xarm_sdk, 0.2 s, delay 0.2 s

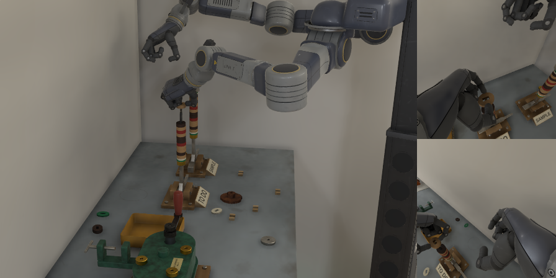R 605 226 396, -37 34 -87, 68 73 0, 24, tips 16 20 107, 17 74 107, 7 44 74, -10 40 66, -21 39 59. L 482 307 298, 16 -47 -87, -95 -32 0, 13, tips 17 -27 107, 18 -65 108, 6 -45 63, -10 -42 56, -22 -42 51. Base. Camera -416 1642 782, 48 -81 -34, -85 -52 1
right.set_servo_cartesian([604.8, 226.1, 396.4, -179.8, -29.9, 136.7])
right.set_gripper_position(215)
right.move_thumb(16.0, 19.6, 106.7)
right.move_index(16.6, 74.1, 107.3)
right.move_middle(6.6, 43.5, 73.7)
right.move_ring(-10.0, 40.0, 65.8)
right.move_little(-21.1, 39.1, 59.4)
left.set_servo_cartesian([482.0, 306.8, 297.9, 180.0, -29.9, -71.1])
left.set_gripper_position(119)
left.move_thumb(17.3, -26.8, 106.8)
left.move_index(18.0, -65.3, 107.7)
left.move_middle(6.4, -45.0, 62.7)
left.move_ring(-10.4, -42.4, 56.1)
left.move_little(-21.9, -41.5, 50.7)
base.move(0.0, 0.0, 0.0)

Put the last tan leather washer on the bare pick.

right.set_servo_cartesian([604.7, 226.1, 396.1, -179.8, -29.9, 136.6])
right.set_gripper_position(211)
right.move_thumb(16.5, 19.7, 106.9)
right.move_index(16.7, 74.0, 107.3)
right.move_middle(6.6, 43.3, 73.4)
right.move_ring(-10.0, 40.1, 65.9)
right.move_little(-21.6, 39.1, 59.4)
left.set_servo_cartesian([482.3, 307.5, 268.0, 180.0, -29.9, -71.0])
left.set_gripper_position(0)
left.move_thumb(17.2, -31.8, 104.4)
left.move_index(19.1, -57.8, 104.6)
left.move_middle(6.4, -44.2, 63.3)
left.move_ring(-10.6, -42.6, 55.9)
left.move_little(-21.5, -41.5, 50.6)
base.move(0.0, -0.1, 0.0)
